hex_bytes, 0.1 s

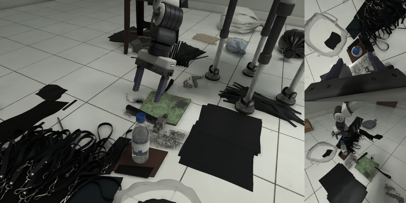R -2 354 514, -24 93 -29, -77 0 63, 75. Camera 651, 3 60 80, 100 -4 0

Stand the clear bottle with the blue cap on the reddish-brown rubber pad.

done
